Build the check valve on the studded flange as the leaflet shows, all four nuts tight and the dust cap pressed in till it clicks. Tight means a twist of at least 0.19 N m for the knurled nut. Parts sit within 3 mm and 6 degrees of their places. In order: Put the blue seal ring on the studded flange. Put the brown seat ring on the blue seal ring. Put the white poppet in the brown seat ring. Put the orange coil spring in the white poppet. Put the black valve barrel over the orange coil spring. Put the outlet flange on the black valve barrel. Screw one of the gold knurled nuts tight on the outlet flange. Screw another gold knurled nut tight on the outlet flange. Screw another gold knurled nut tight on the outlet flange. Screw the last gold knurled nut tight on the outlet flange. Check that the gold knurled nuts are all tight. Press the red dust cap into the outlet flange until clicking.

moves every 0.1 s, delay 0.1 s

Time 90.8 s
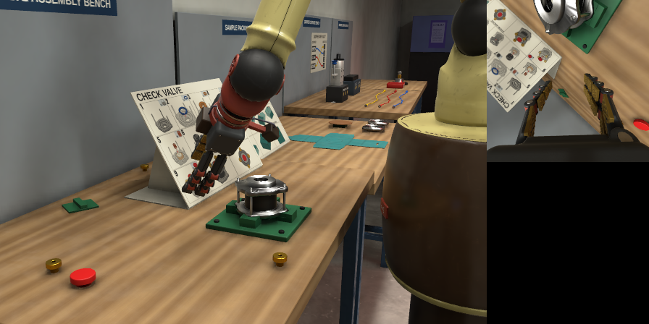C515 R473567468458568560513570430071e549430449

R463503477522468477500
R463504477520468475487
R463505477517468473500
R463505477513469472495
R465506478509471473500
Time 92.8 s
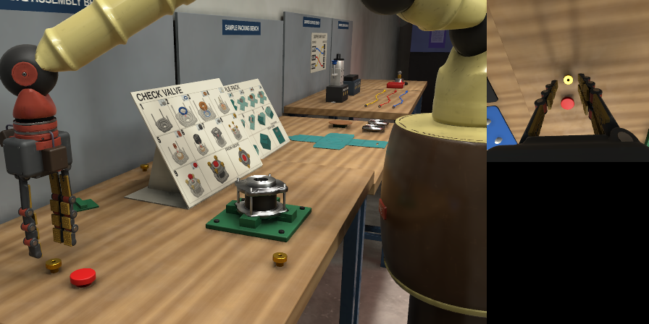C515 R418586431501600501543499590046e511471455

hold
hold
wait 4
R502497501
hold
R502497501
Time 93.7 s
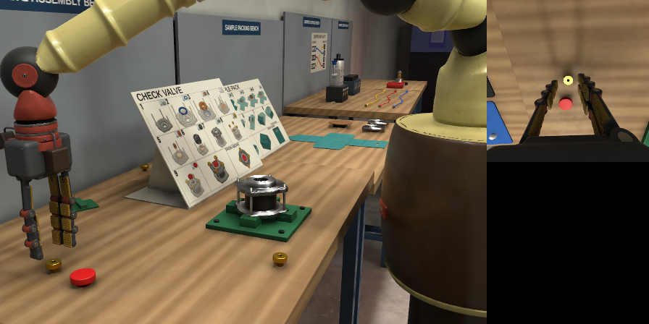C515 R418586431500600500543500590046e511471455

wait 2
R503505501
R503512502
R503516502
R501514502
R502508501
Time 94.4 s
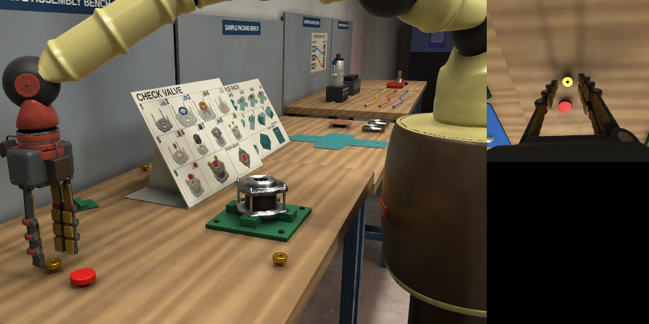C515 R418591431501600500543499590046e510475455

R502501501500500501500
hold
R502497501500500500460
R502498501500500500460
R501498501500500500460
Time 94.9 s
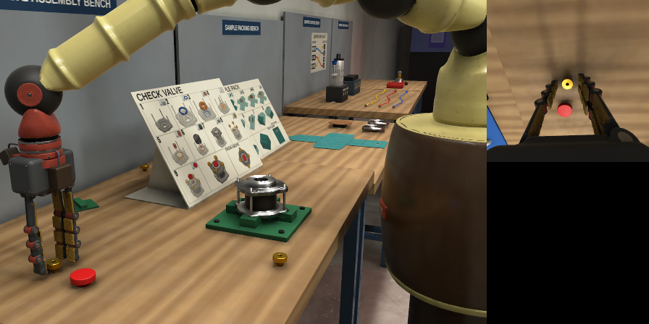C515 R418593431500600500543500590046e510475455

hold
hold
R502498501500500500460
R502498501500500500465
hold
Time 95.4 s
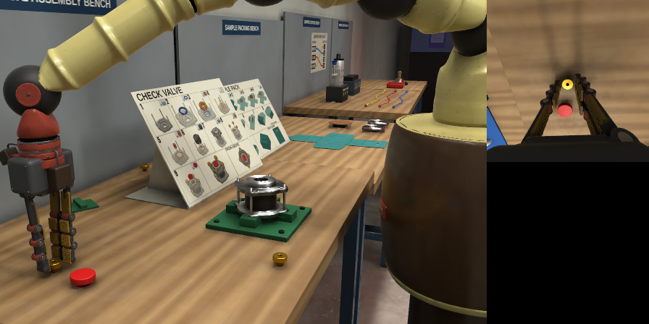C515 R418593431500600501543499590024e510476455

hold
hold
hold
hold
R505487503
R510476507
